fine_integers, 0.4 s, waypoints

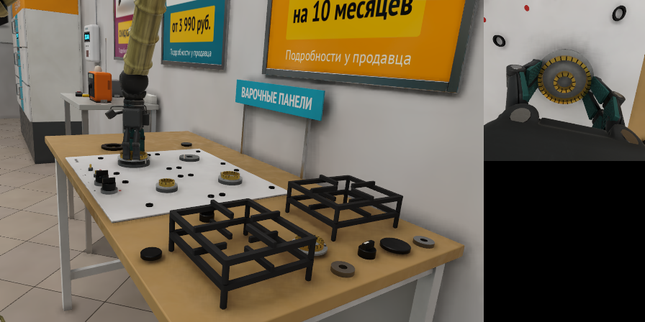R 637 -147 45, 0 0 -100, 77 64 0, 84. Base. Camera -173 -1102 344, 81 53 -24, 56 -82 7
63679,-14662,4462,13308,28417,-26,8409,0,0,0

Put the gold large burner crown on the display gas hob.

63787,-14650,3557,13308,28410,-38,7427,4,0,4
